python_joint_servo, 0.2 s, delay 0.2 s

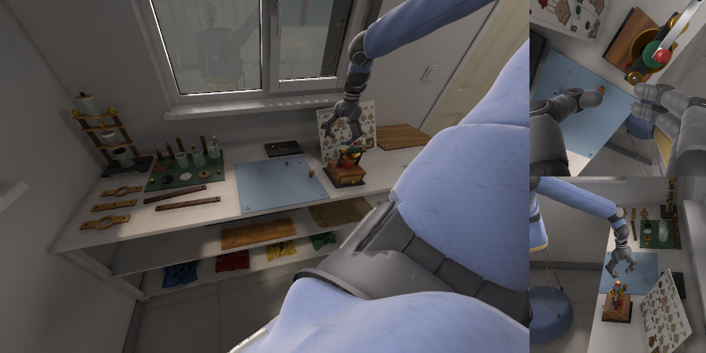R joints 5 134 -34 111 -49 32 -74, 442 -778 218, 0 1 -100, -100 -3 0, 40, tips 0 -32 159, 15 30 160, -15 31 160. Torso joints 584. Base. Camera 117 -63 628, 57 -48 -66, -65 -76 0
arm.servo_j([0.088, 2.338, -0.596, 1.946, -0.858, 0.551, -1.292])
arm.gripper.move(0.040)
arm.move_thumb(0.000, -0.032, 0.159)
arm.move_index(0.015, 0.030, 0.160)
arm.move_middle(-0.015, 0.031, 0.160)
torso.move(0.584)
base.move(0.000, 0.000, 0.000)

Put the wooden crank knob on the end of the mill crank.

arm.servo_j([0.039, 2.342, -0.558, 1.986, -0.805, 0.521, -1.510])
arm.gripper.move(0.039)
arm.move_middle(-0.015, 0.030, 0.160)
